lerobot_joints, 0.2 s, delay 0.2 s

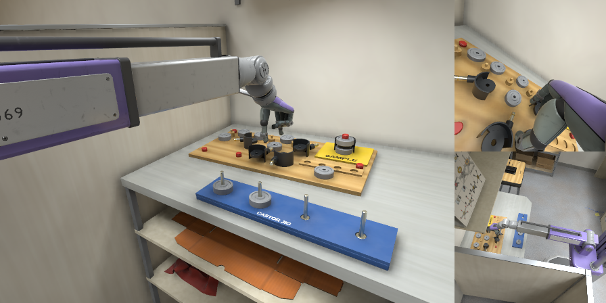R joints 4 88 238 -5 -51 9, 877 -60 86, 0 1 -100, 98 -20 -1, 37, tips 15 9 122, 15 86 123, 6 36 86, -9 31 78, -19 32 70. Torso joints 598. Base. Camera 167 -401 365, 74 55 -39, 57 -82 -7
{"j1.pos": 4.4, "j2.pos": 87.6, "j3.pos": 237.7, "j4.pos": -5.1, "j5.pos": -51.1, "j6.pos": 9.1, "grip.pos": 40, "thumb_x.pos": 14.8, "thumb_y.pos": 9.0, "thumb_z.pos": 122.0, "index_x.pos": 15.0, "index_y.pos": 86.3, "index_z.pos": 122.6, "middle_x.pos": 6.2, "middle_y.pos": 36.4, "middle_z.pos": 86.3, "ring_x.pos": -9.1, "ring_y.pos": 31.0, "ring_z.pos": 78.2, "little_x.pos": -18.5, "little_y.pos": 32.2, "little_z.pos": 70.3, "t1.pos": 598.3, "forward.pos": 0.0, "left.pos": 0.0, "turn_left.pos": 0.0}

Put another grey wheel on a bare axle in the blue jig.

{"j1.pos": 1.1, "j2.pos": 86.8, "j3.pos": 295.0, "j4.pos": -14.7, "j5.pos": -52.2, "j6.pos": 25.3, "grip.pos": 40, "thumb_x.pos": 14.5, "thumb_y.pos": 8.6, "thumb_z.pos": 122.0, "index_x.pos": 14.8, "index_y.pos": 86.2, "index_z.pos": 123.2, "middle_x.pos": 6.0, "middle_y.pos": 36.2, "middle_z.pos": 85.7, "ring_x.pos": -8.7, "ring_y.pos": 30.9, "ring_z.pos": 77.5, "little_x.pos": -17.9, "little_y.pos": 32.4, "little_z.pos": 70.1, "t1.pos": 598.3, "forward.pos": 0.0, "left.pos": 0.0, "turn_left.pos": 0.0}
